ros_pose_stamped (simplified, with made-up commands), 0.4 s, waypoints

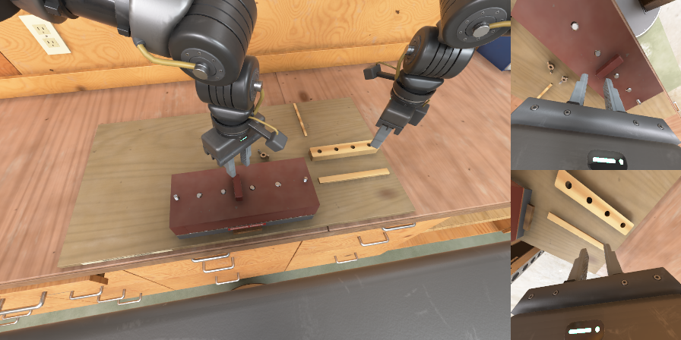R 434 -362 145, 0 0 -100, 71 -70 0, 29. L 402 -20 156, 0 0 -100, -57 82 0, 30. Base. Head -9 57. Camera 120 -12 564, 54 -9 -84, -16 -99 0
right_pose: {position: {x: 0.4341, y: -0.3619, z: 0.1453}, orientation: {x: 0.922, y: 0.387, z: 0.001, w: 0.001}}
right_gripper: {position: 0.0289}
left_pose: {position: {x: 0.4016, y: -0.0201, z: 0.1557}, orientation: {x: 0.300, y: -0.954, z: -0.001, w: 0.001}}
left_gripper: {position: 0.0299}
base: {forward: 0.0000, left: 0.0000, turn_left: 0.000}
head: {pan: -0.161, tilt: 0.991}

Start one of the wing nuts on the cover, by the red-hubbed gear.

right_pose: {position: {x: 0.4338, y: -0.3618, z: 0.1457}, orientation: {x: 0.922, y: 0.387, z: 0.001, w: 0.001}}
left_pose: {position: {x: 0.4284, y: -0.0256, z: 0.1513}, orientation: {x: 0.555, y: -0.832, z: 0.000, w: 0.000}}
